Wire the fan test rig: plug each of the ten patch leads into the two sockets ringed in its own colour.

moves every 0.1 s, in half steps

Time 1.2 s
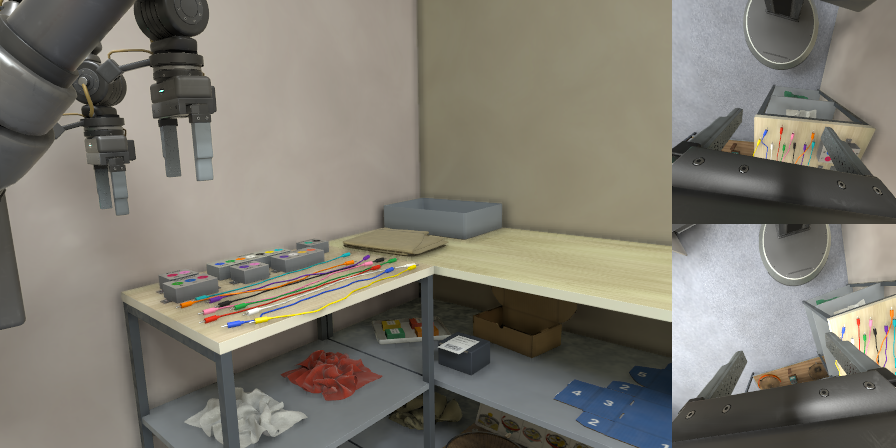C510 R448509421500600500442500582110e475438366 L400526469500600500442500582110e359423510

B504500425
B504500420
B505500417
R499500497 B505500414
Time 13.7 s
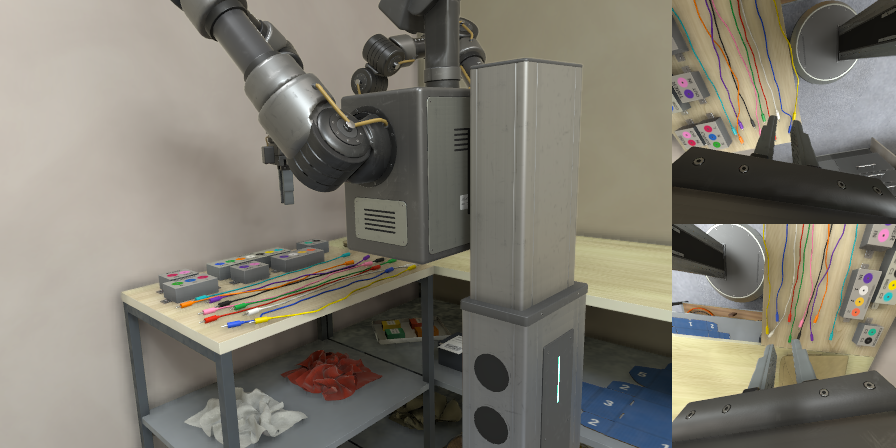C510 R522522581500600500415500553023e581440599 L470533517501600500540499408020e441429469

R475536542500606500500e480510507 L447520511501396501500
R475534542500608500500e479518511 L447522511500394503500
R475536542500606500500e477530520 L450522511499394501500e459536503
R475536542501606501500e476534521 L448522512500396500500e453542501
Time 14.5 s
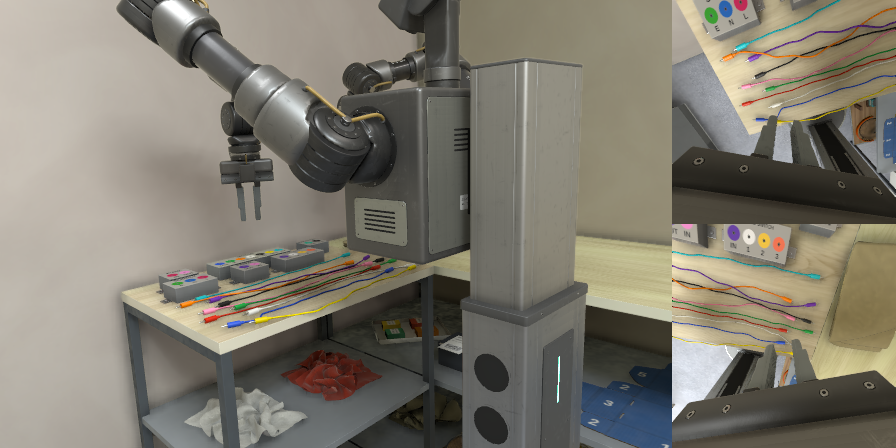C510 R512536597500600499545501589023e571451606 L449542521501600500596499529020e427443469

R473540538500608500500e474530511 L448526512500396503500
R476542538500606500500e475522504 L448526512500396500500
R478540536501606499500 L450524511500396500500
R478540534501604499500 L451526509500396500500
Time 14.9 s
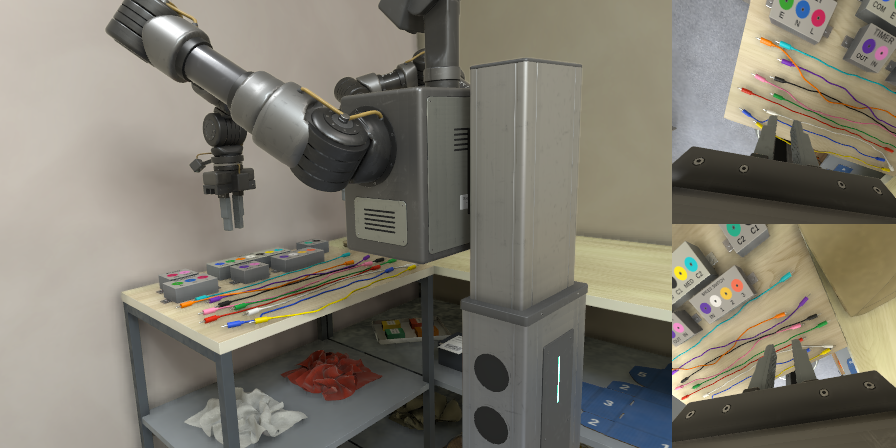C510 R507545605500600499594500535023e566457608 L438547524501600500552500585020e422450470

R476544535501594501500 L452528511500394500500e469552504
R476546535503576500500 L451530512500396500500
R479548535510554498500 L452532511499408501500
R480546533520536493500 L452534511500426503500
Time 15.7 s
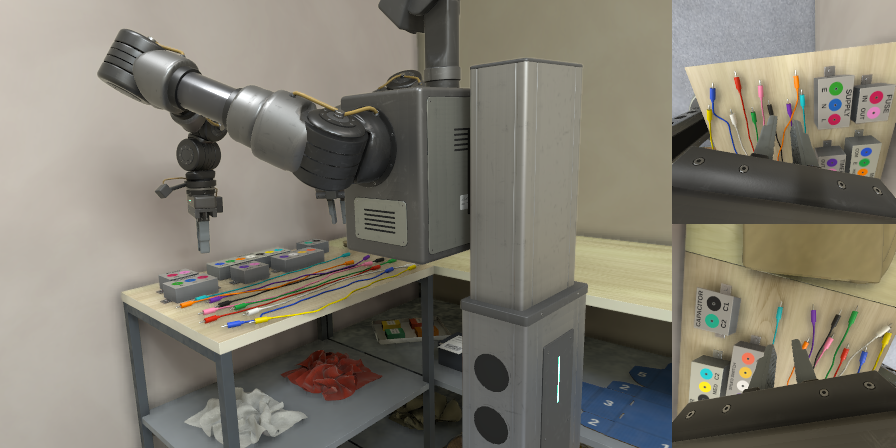C510 R499564618510598518594497465023e548472606 L420560528495600497457501590020e415465475

R491554522525524490500e435536471 L464544507491476513500
R492554517526524489500e432532462 L465546506491478513500
R495550512525522490500e434528459 L472548504494478513500
R498546509521520492500e443534464 L478552504494476513500
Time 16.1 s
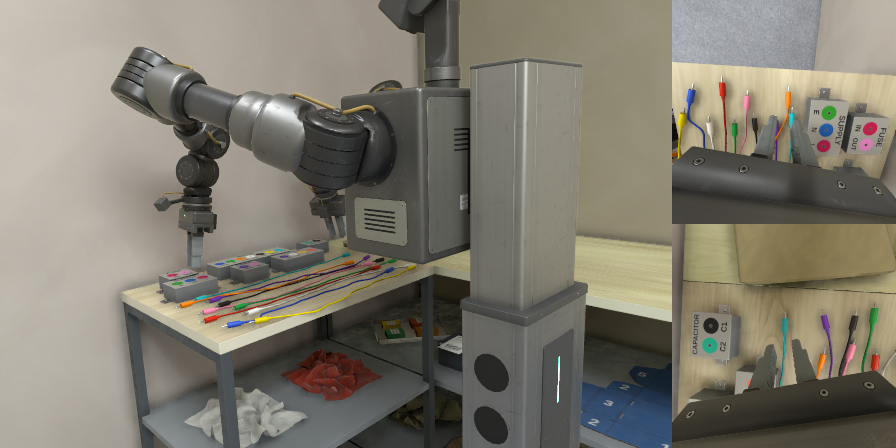C510 R497573622519593530587498451023e535479600 L413568529489599490444502583020e416471483

R500538506517516494500 L483550501495478512500
R502532504514512494500 L489546503493480510500
R503518503 L493536502495484509500
L497530500496486507500
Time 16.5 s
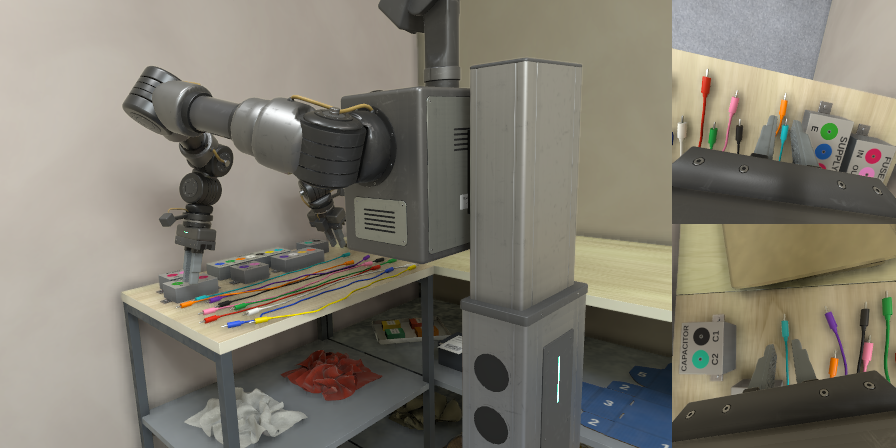C510 R497581623528588538581500442023e528485595 L410579530483597483431501573020e417478490

L499516499
L501506499
hold
hold
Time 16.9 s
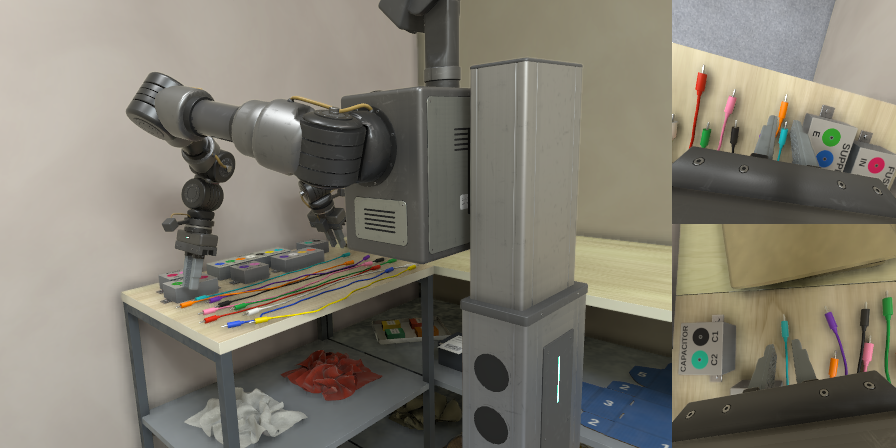C510 R497581623527588538581500442023e528485595 L410581529482597482429500570020e417480491

hold
R500500500 L494512492
L488524484e494510495
L486536479
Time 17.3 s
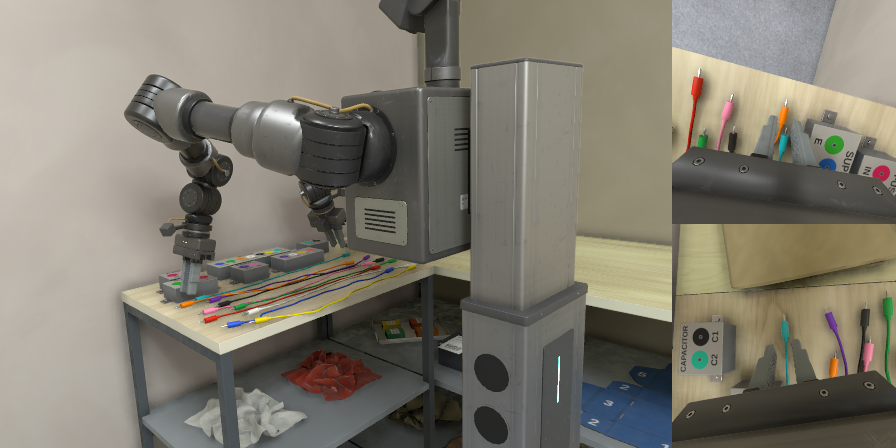C510 R497581623527588538581500442023e528485595 L408584527482597482429500570020e417481490

L490538488499502501500
L495534493
L499524499e494526500
L501512499
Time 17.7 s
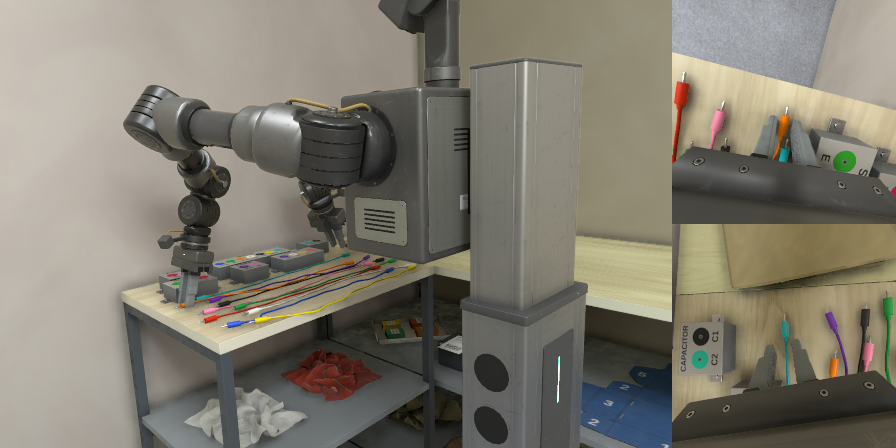C510 R497581623527588538581500442023e528485595 L407590526481596482430500571020e416486491

hold
hold
L500500500500500500480
hold
hold
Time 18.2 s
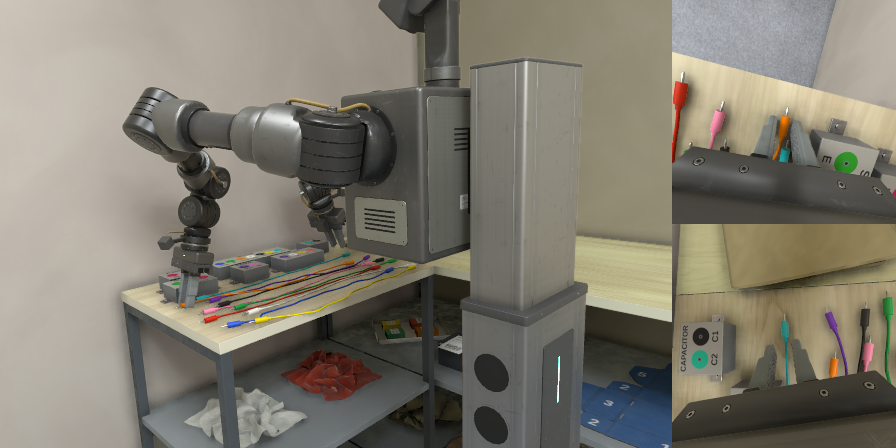C510 R497581623527588538581500442023e528485595 L407591526481596482430500571017e415487490

hold
hold
hold
hold
hold
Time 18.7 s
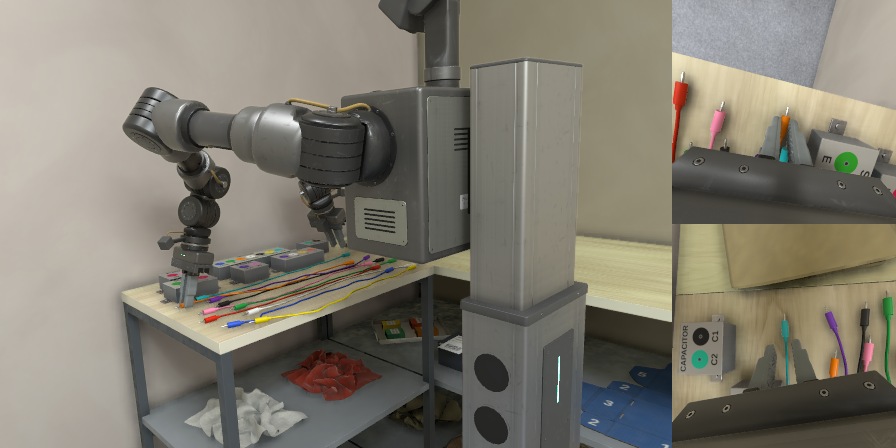C510 R497581623527588538581500442023e528485595 L407591526481596482430500571010e415487490

L501486499
L503472497
L508456491
L515452481
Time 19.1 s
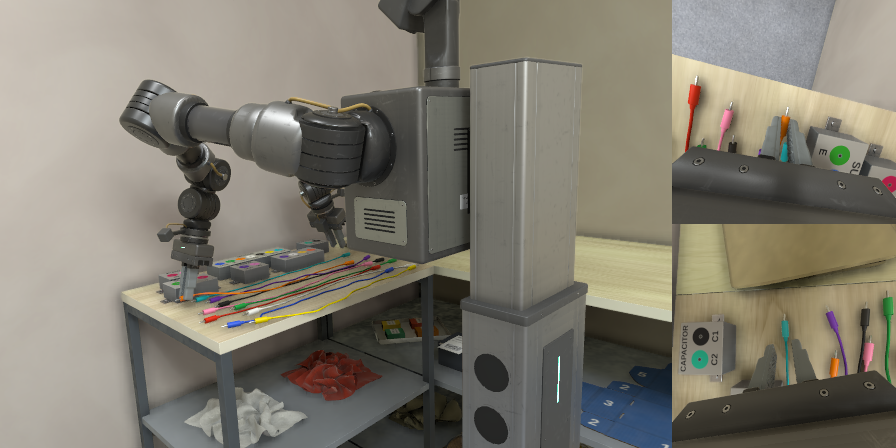C510 R497581623527588538581500442023e528485595 L408585525481597482430500571010e415484489

L525468466
L532494456
L528524460
L517540475
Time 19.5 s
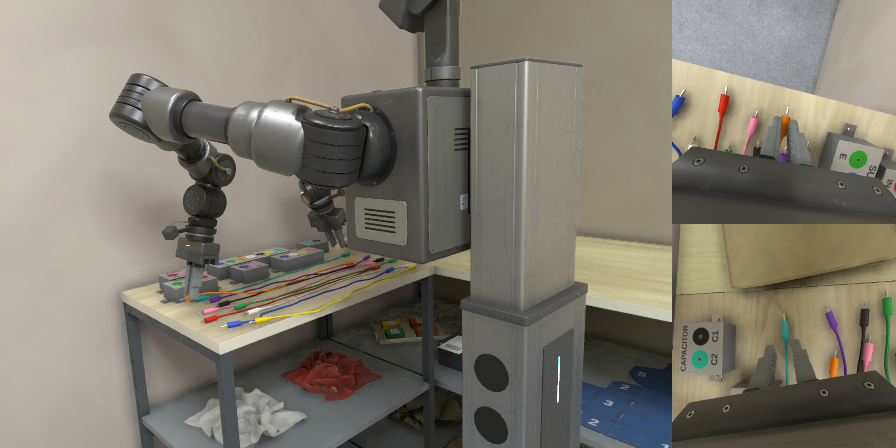C510 R497581623527588538581500442023e528485595 L414585517481596482430500571010e413481483

L508544488e497524506
L504534496
L501518499
hold
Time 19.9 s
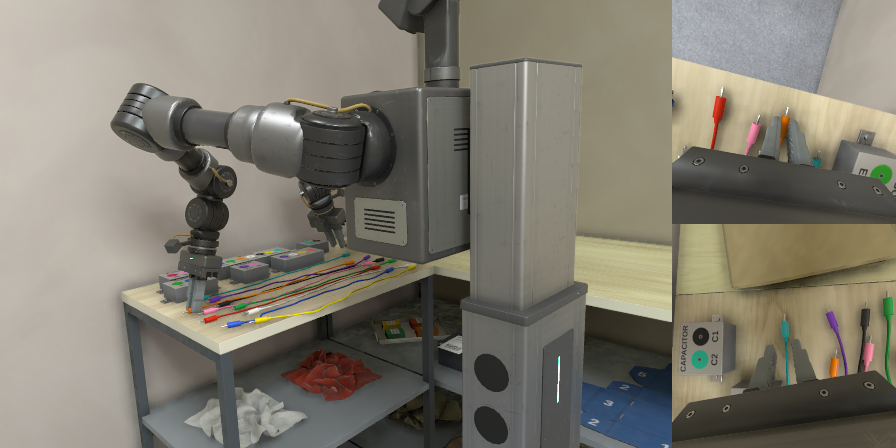C510 R497581623527588538581500442023e528485595 L414591516481596482430500571010e413486485

hold
hold
hold
L501500501500500500510
L501500501500500500509
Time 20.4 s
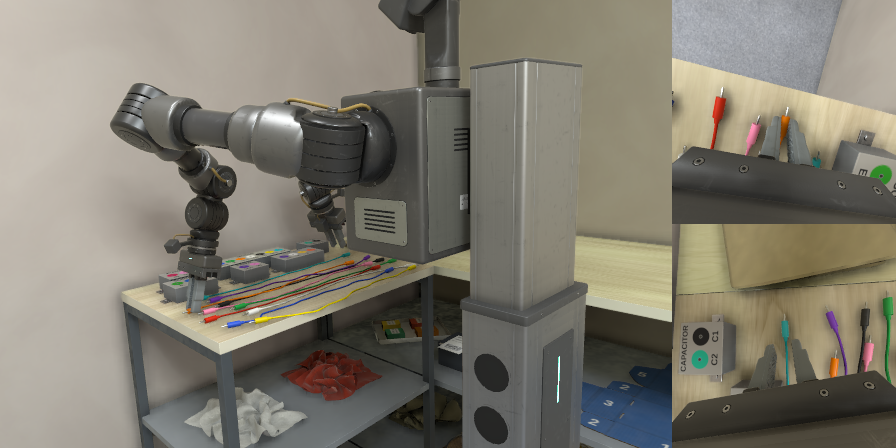C510 R497581623527588538581500442023e528485595 L414591516481596482430500571010e412486484

hold
hold
L500490500
L501474501499500501500
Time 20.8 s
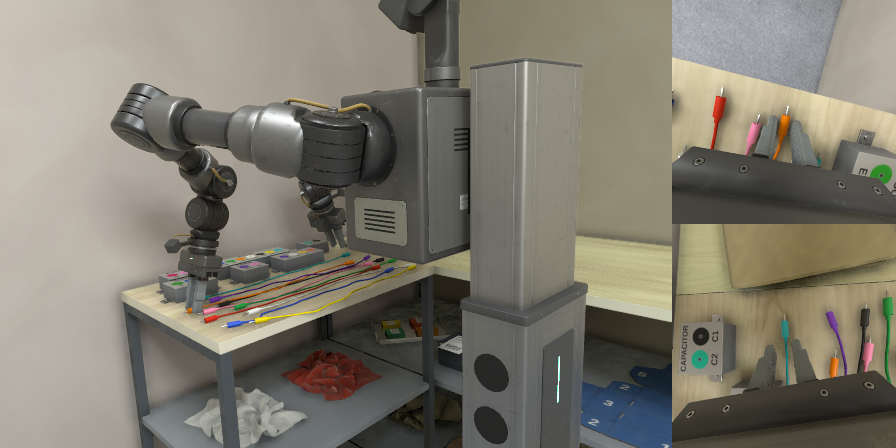C510 R497581623527588538581500442023e528485595 L414590516481596482430500571019e413485485

R501500501 L506456511496502504500
L513444528493506507500
R503500503 L517442550491508510500
L519452571489510512500e564470585
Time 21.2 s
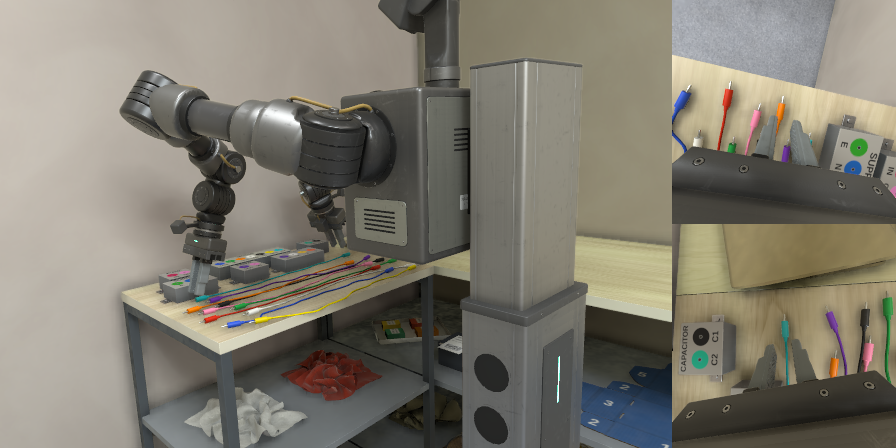C510 R497581623527588538581500442023e528485595 L416580521476595479432500573019e417479490

L517466586488510513500e586470602
L510480593487510515500e594486605
L504502576488510513500e581514590
L501530547491508510500
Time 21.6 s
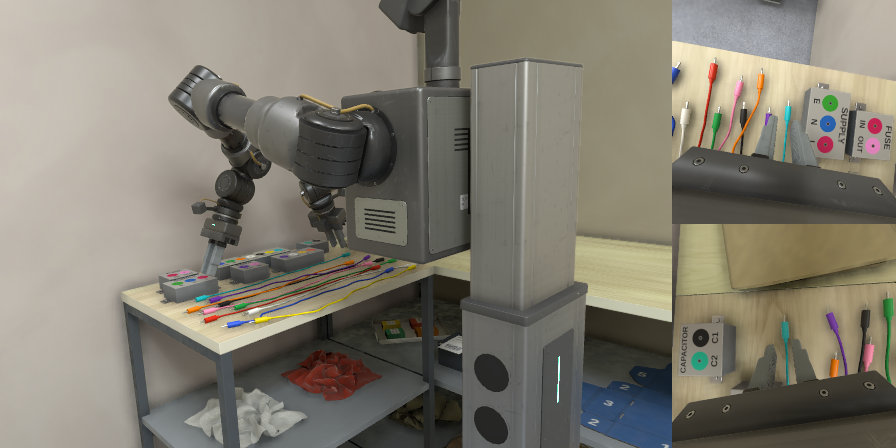C510 R498581623527588538581500442023e528485595 L419576538466590473437500578019e434477510

L499540518495504509500
hold
L500506500
hold
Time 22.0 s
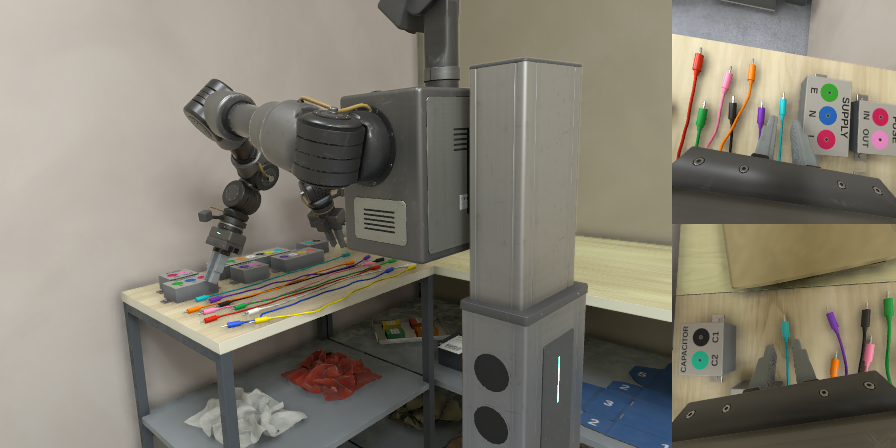C510 R497581623527588538581500442023e528485595 L418581541463588471438500579019e438482514

L500500500
R501500501503500500500 L499502499
R508502510511500494500 L490504491495500506500
R515506516518500486500 L482508481489502512500
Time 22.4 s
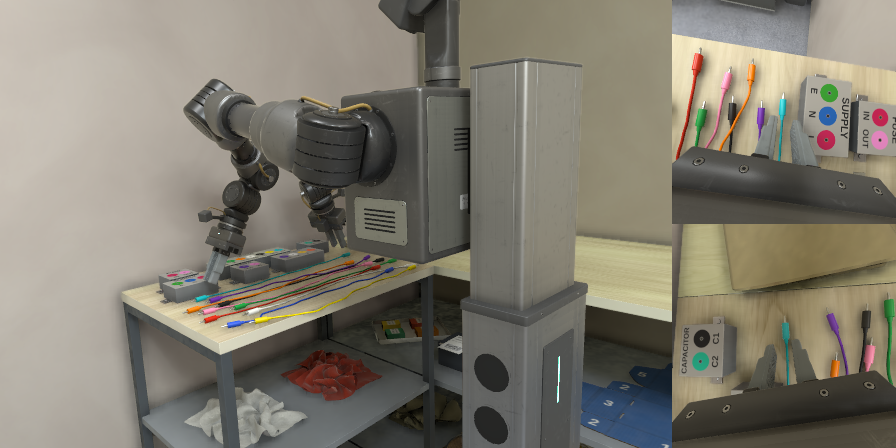C510 R498581624528587540581500442023e527486595 L418581540461587470438500579019e438482515

R521514522526500480500 L479516476487502518500
R522522523529500480500 L479526478485502519500
R515528516526500483500 L487530485488500516500
R509530508518500486500 L494528495493500510500
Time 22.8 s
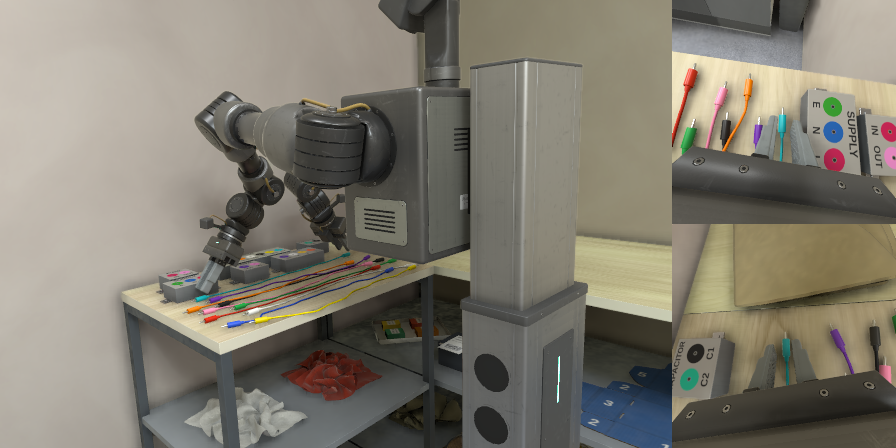C510 R502585628539574555581500442023e520494588 L414586536452579463439500580019e442489519

R503528503510500492500 L498522496
R503522500 L500522497499500501500
R501512501
L501506501
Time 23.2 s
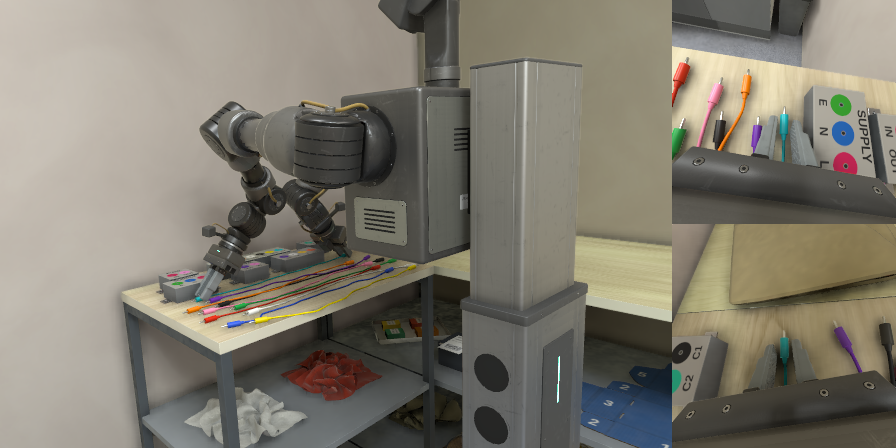C510 R502590628541571558581500442023e517500586 L414590536450578462439500579019e443493521

hold
R500502500500500500477 L500502500500500500481
hold
hold
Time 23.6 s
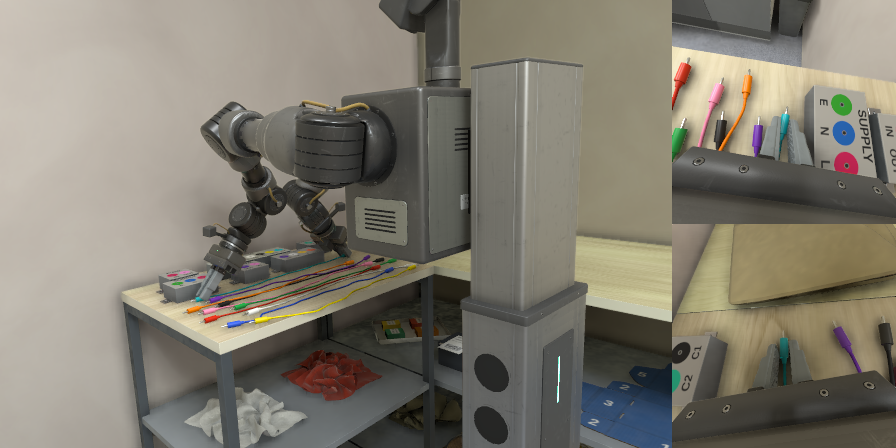C510 R503590628541570558581500442011e517500585 L414590536450577462439500579011e443493521

hold
hold
hold
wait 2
R500486494493500505500 L506488503504502496500
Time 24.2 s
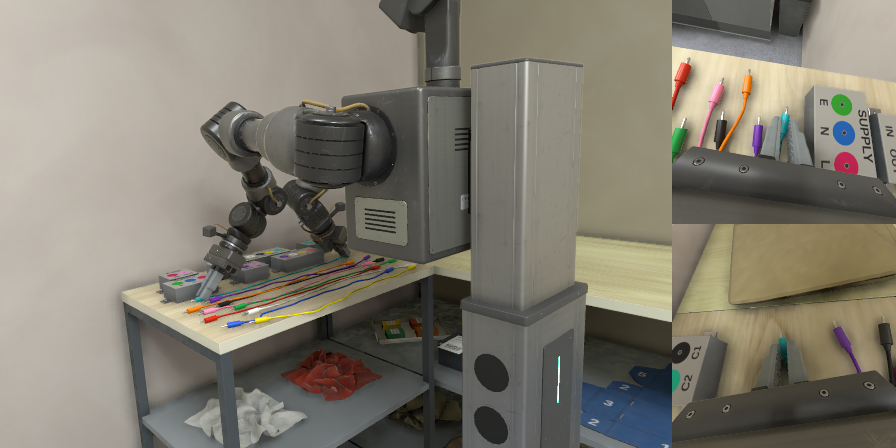C510 R503590628541570558581500442011e517500585 L414590536450577462439500579010e443493521

R501468487486500509500e522442523 L514470502505500491500
R503444479481502515500e535406529 L524444503509498487500
R507430469475504518500e548396533 L536430503513498482500
R511418464471508520500e566396541 L543420506515496478500
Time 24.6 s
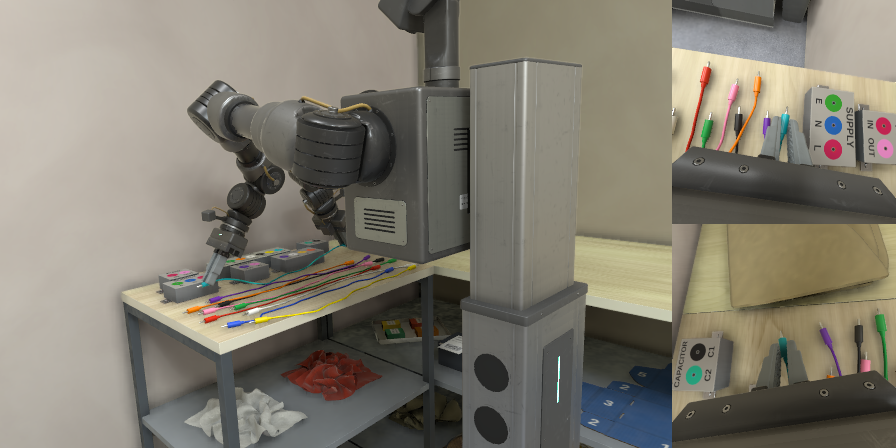C510 R503578624534582547581500441011e524485591 L419579536458585468439500579010e439482516

R512416463467508519500e577408543 L547420510516494474500e484414458
R511420467466510520500e581420541 L552422517516490474500e497412459
R513424468466512520500 L556424524517490472500e495426461
R513428468467516519500 L562428527516488471500e488448460
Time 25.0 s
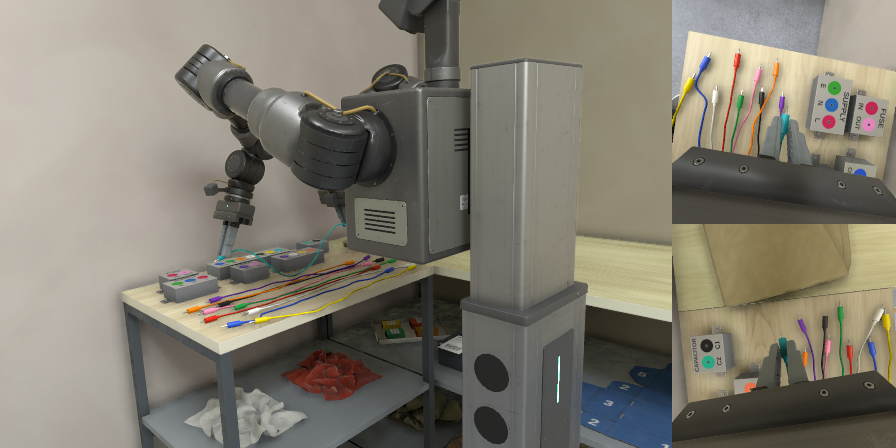C510 R506563617524594525576497435011e539468599 L430563540476594476435503576010e437466507

R511430470468518517500 L564430531517486469500e484460461
R511436473468520517500e570456521 L565436535518484468500e486470465
R512440475470520516500e567460515 L568440541517482467500
R512444478471520514500e560470514 L572446546515480468500
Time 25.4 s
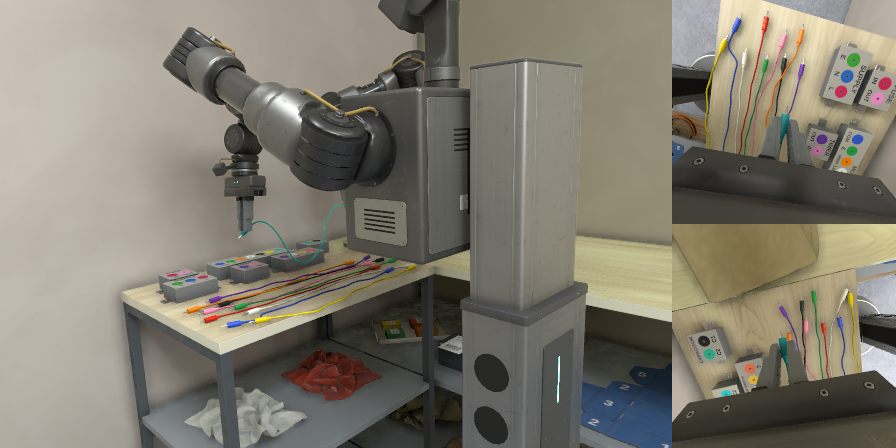C510 R508550611515599502568491427011e554459603 L443551548499599486428509568010e434459500

R510450483474520511500 L570450548517480469500
R508456485475520510500 L570454553517480469500
R505460488478518507500 L569458558516478471500
R501464490478516504500 L571464565514476470500
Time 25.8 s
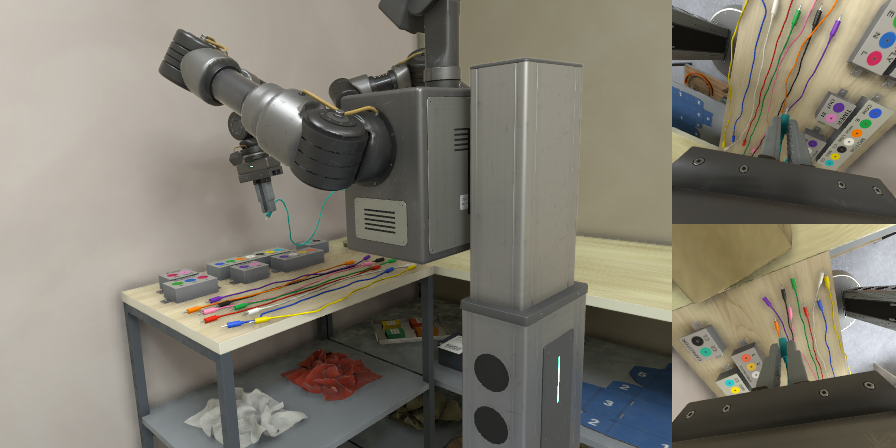C510 R509542609509599486559484421011e563457606 L456542557518598496422516560010e432460498

R498468496479516502500 L570468569513476471500
R492474503479516502500 L563472576514474472500
R484476512480518501500e487498494 L556474584516474474500
R473482524480520501500e471498487 L543480590514472475500
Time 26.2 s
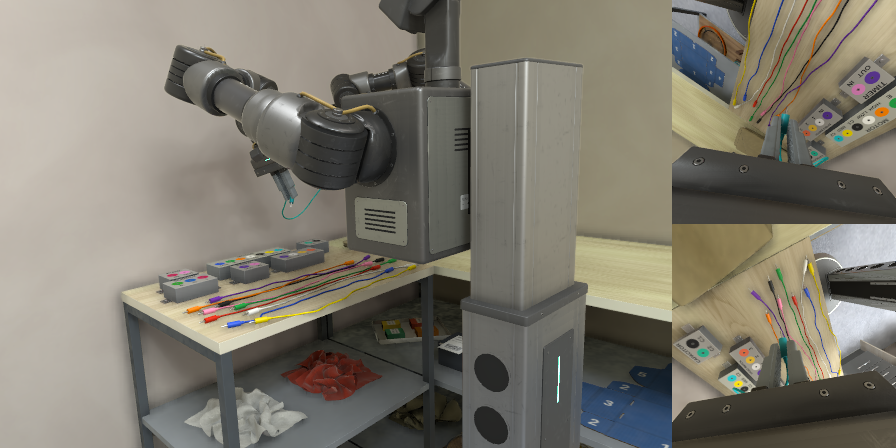C510 R507536610504595469549471418011e564457607 L470536574537592512416528546010e432466502

R462484536483522504500 L527484598515470478500
R449488551486526509500 L505488602516468485500
R439492561489530515500 L485492603517468491500
R435498565494532519500 L469498596518470495500
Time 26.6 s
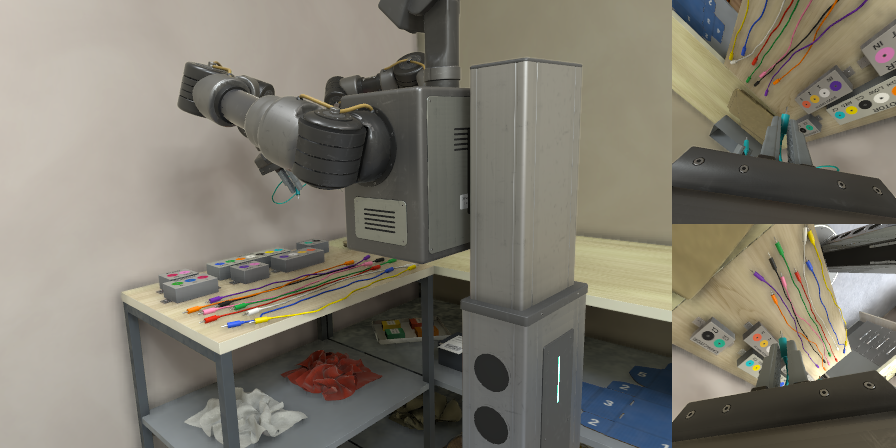C510 R497534620491591461536466413011e555460605 L470534594542586529411533530010e435472509

R436502564497534521500 L457502588520474499500
R438508562501534523500 L451510577520476505500
R441514559504530525500 L451514569520478508500
R445522555510528528500 L452524562522480509500
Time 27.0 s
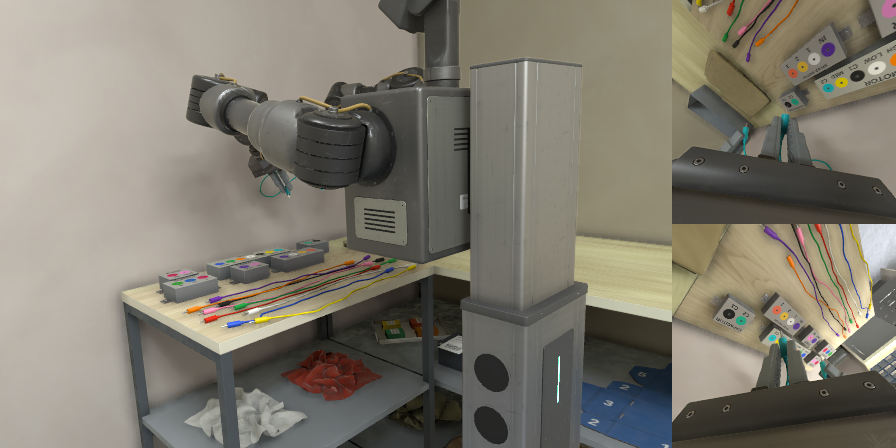C510 R485536632469589465521471407011e553469608 L461535609534582546406528520010e437478513

R449530551511526529500 L453532557522482512500
R457542545514524532500 L458544549525484514500
R462554536516520533500 L465554541526488516500e475546488
R469568528519518533500 L469572531529490518500
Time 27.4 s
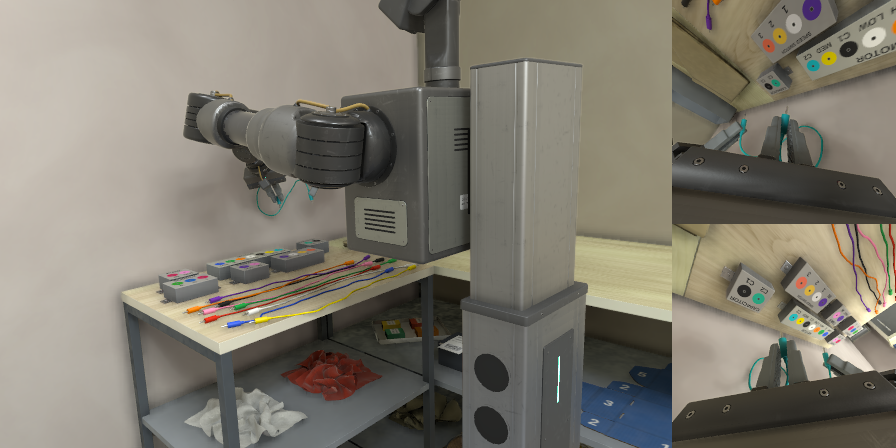C510 R476545640447582480511483402011e564482617 L454545619522575563402517514010e435486513

R473578521520514532500 L480584525528492520500
R482592514521510530500 L485600516526492519500
R488600508518508527500 L491606510525494517500
R494592503512504519500e536574508 L495596506518498513500e491574492
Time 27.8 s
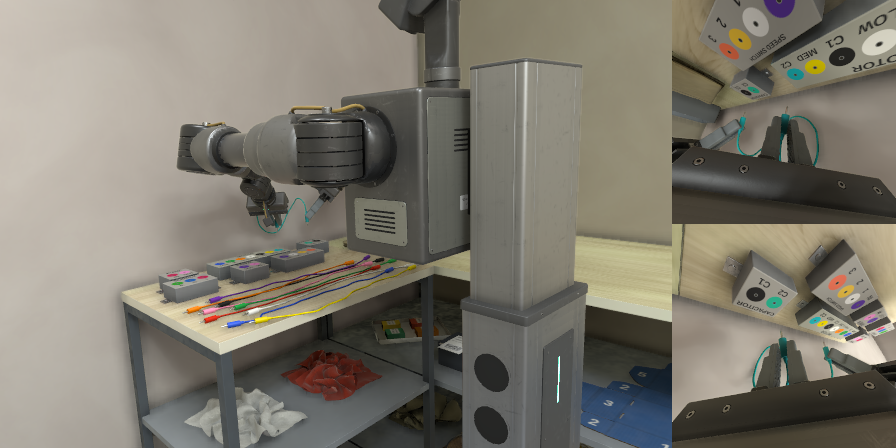C510 R473561643433574492507496400011e576500622 L451561622511566574401504511010e430502511

R497576500508502512500e517552502 L499578501509500508500e500550497
R499548499e504530501 L501550499
R501526499e503520500 L500530497
R501512499 L500514497
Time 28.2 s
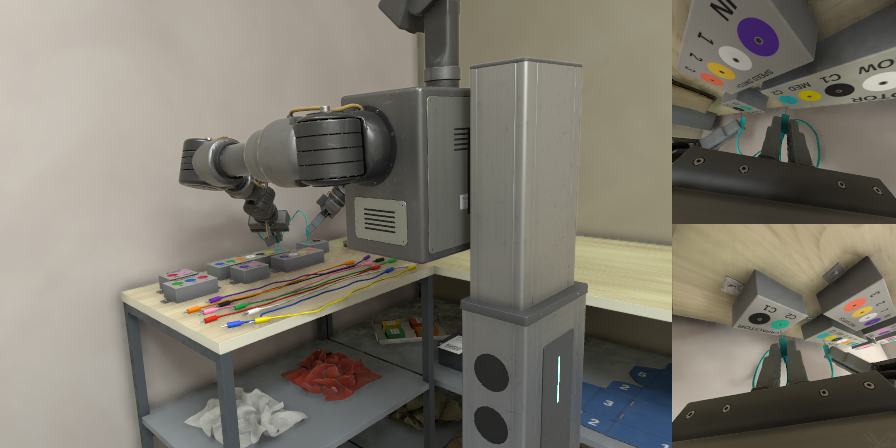C510 R473573643429571495506500400010e578508622 L451573622509563577401500511010e430509511

R501506499 L500508497
hold
hold
R499500499
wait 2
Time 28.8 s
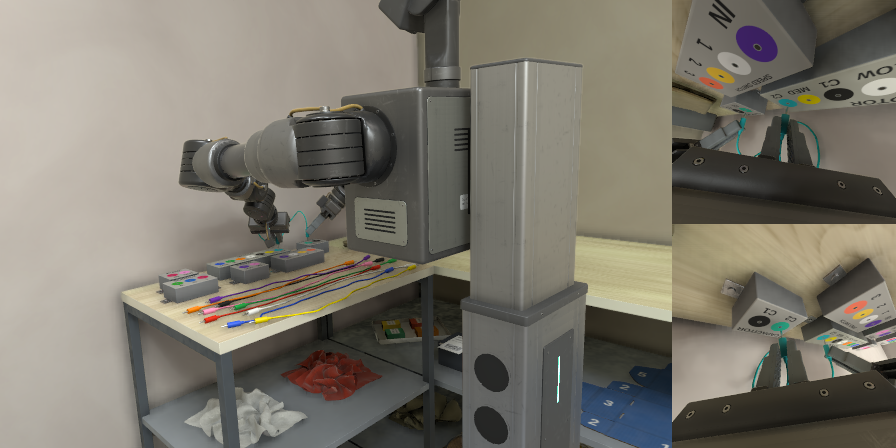C510 R473574643429571495506500400010e578508622 L451574622509563577401500512010e430510511

hold
R501504499 L500504500
R503508500 L501508499
R503512500 L501510499
R500510500 L500508500
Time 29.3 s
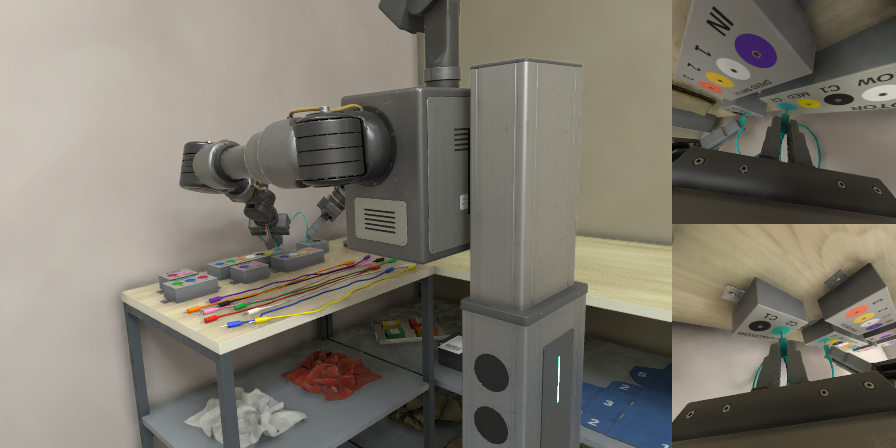C510 R473576643429571495506500400010e578509622 L451576622509563577401500511010e431511511

R500508500 L500508500
R499508499 L500510500501498501500
hold
R499506499 L500506500500500500500
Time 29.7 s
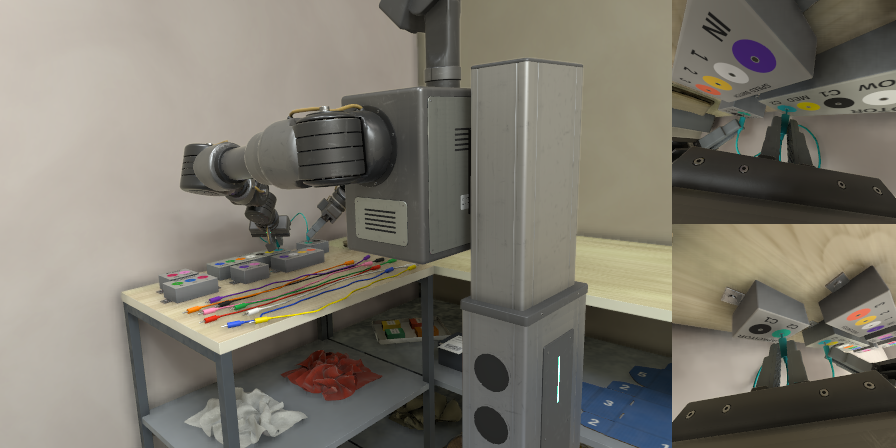C510 R473576643429570496506500400010e578510622 L451576622508562578401499511010e431512511

hold
hold
hold
R499512499 L500514500
R499518499 L500520500
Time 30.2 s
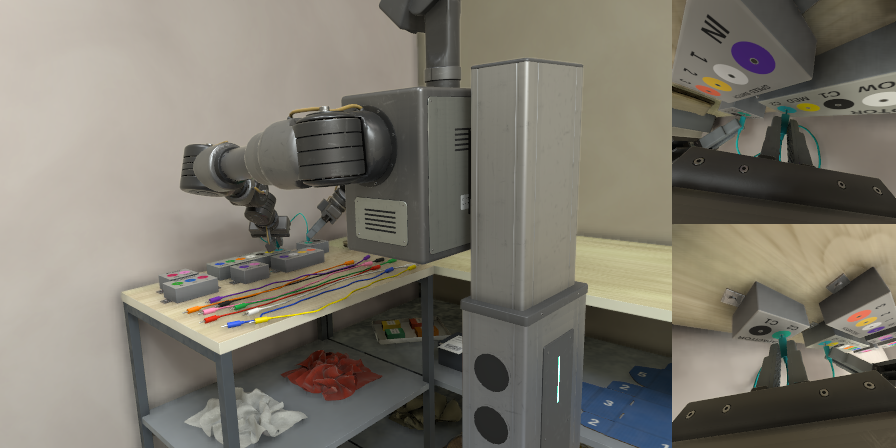C510 R473577643429570496506500400010e578511622 L451577622508562578401500511010e431513511

R499524499 L500526500
R499528499 L500530500
R499536499 L500536500
R497536500 L500538500
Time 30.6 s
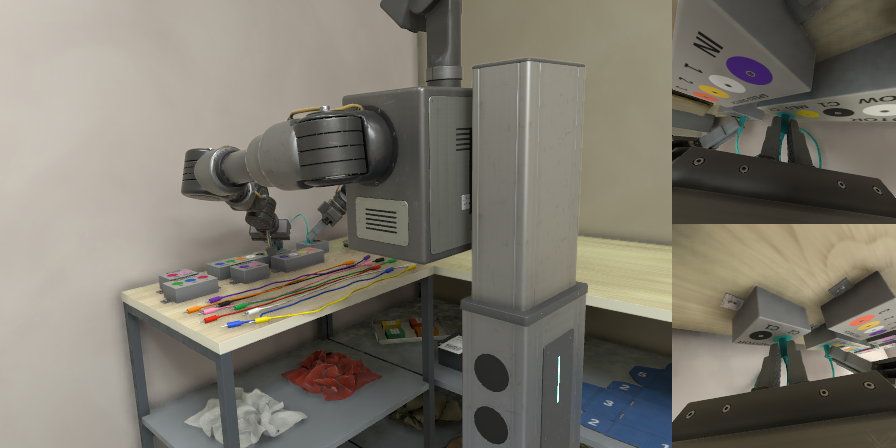C510 R473578643428569496506501400011e578512622 L451579622508561579401499511010e431515510

L500536500
R499536499
hold
hold
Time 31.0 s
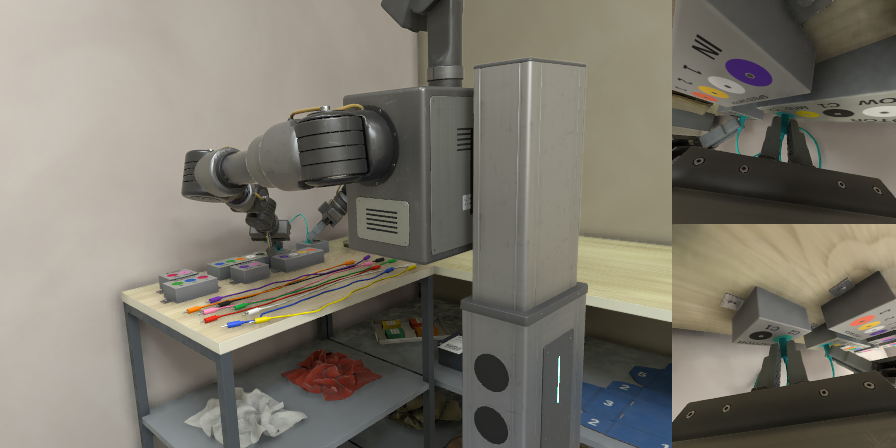C510 R473579643427568497506501400010e578513622 L451579622508560580401499510010e431516510

R500518500 L500518500
R501504499 L500504500
R501500499 L501500499
R501498499500500494510 L501498499496500499510
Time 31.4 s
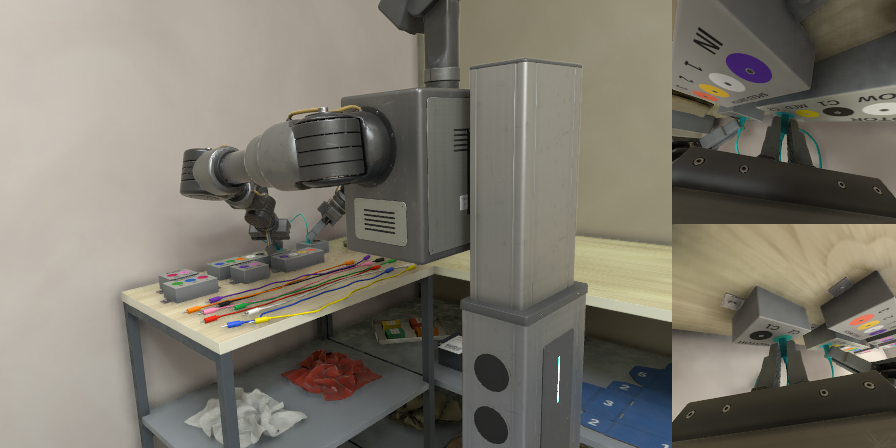C510 R473578643429570495506500400010e579512622 L451579622509562578401500511010e430515510

R501498499500500497509 L501498499497500500509
hold
hold
R504496501 L500496497
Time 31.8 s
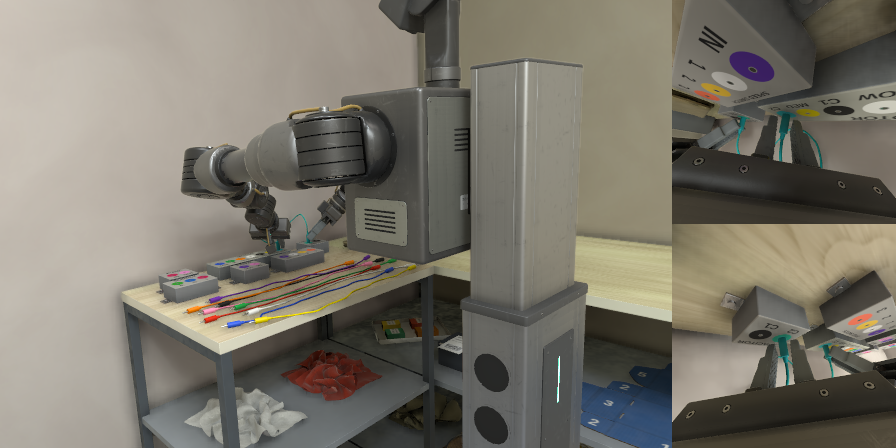C510 R473578643429571495506500400019e578512622 L451578622509563577401500511019e431514511

R514486499 L498488485e485482487
R528472499501500499500 L497474468e473468479
R545452492501498496500 L502456448497502500500e462458465
R559436486500496494500 L508438434494504500500e455450454
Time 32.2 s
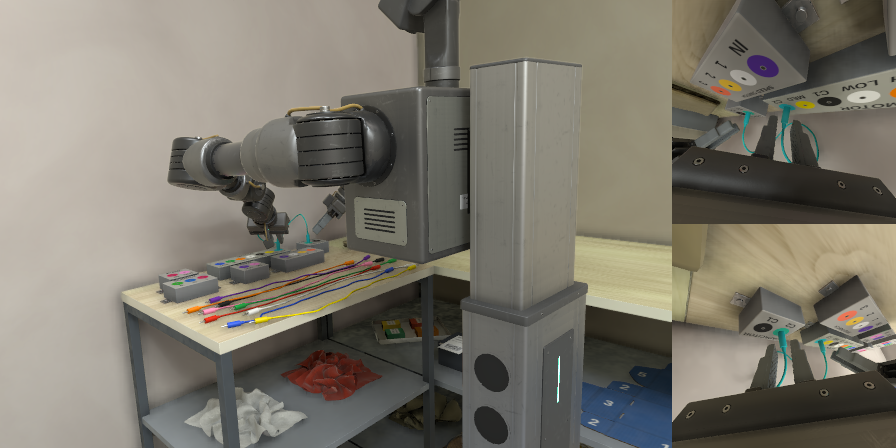C510 R480571642431572495507500400019e584508623 L451572615509564576401500512019e426509507

R565426476500494492500 L515428424490508502500e460436455
R568424467501490487500 L522426423487510502500e470420462
R569426457502488483500 L529426421482512502500e480414466
R568428449502486480500 L534428418478514504497
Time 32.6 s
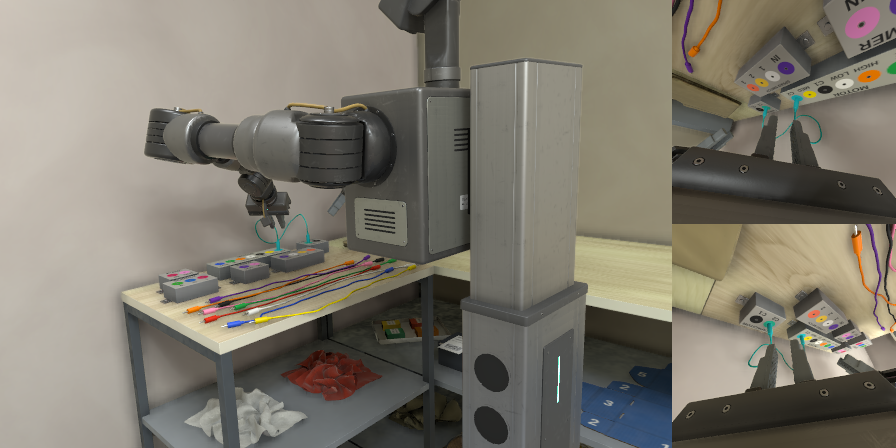C510 R492558637436577493512500401019e595497623 L455560601512570571401500517019e419494498

R567434442503484476500e527430492 L541430416473518506500
R568442437506482473500e518428489 L541438413469520507500
R566452436506480470500 L538448413468520509500
R564466439507480469500 L533462413467520510500
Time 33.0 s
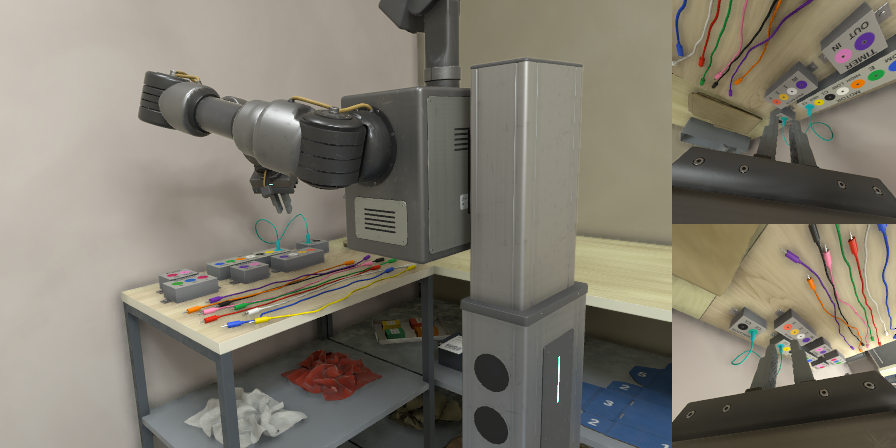C510 R507546624454588489525501403019e600484621 L463546582516584552405499531016e420478494

R555478445507480469500 L527478417467522510500
R549488450508480470500 L517486418467522513500e521446498
R542498454510482468500 L506496419467522513500e521450498
R538504459510482468500e460450485 L495500420468520514500e521456498
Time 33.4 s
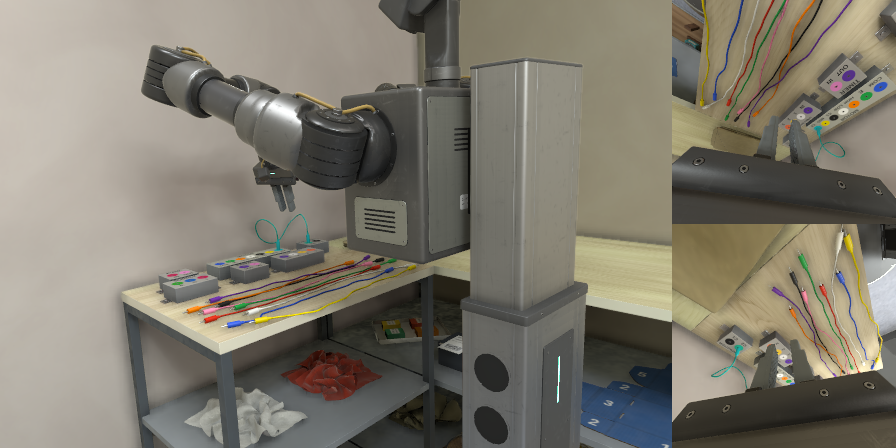C510 R516544614474596490537501407019e597475620 L466544566515594531410500544016e424467493

R532508464511480470500e452444481 L483508420468520514500e517464496
R528510472513480471500e449444478 L472510421468520517500
R523516478516482471500e441448476 L462516420470522518500
R520520481516482471500e434450472 L457518420471522520500
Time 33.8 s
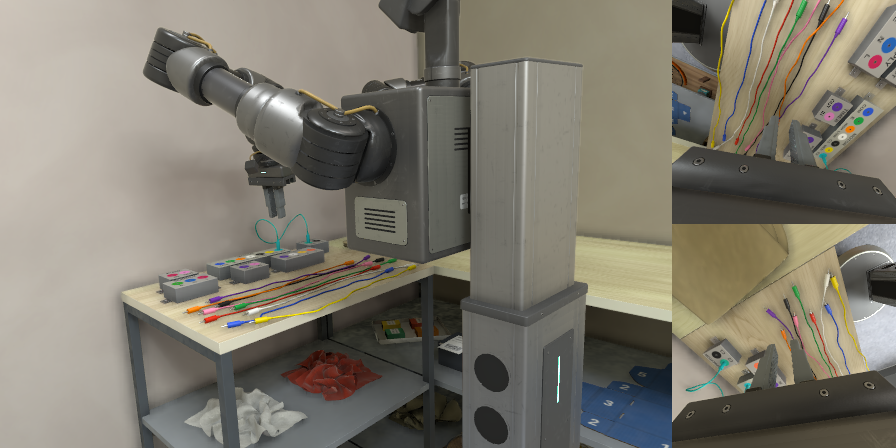C510 R521546609492600496548501412019e587464616 L461545552507599512417500555016e427460492

R516526482516484471500e429458471 L451524423471520520500
R515530484517484472500e427474474 L450528425471518523500
R515540484519484474500e421490477 L451540429471516523500e523484516
R515548484519484474500e415494474 L457548434473516524500e530488527
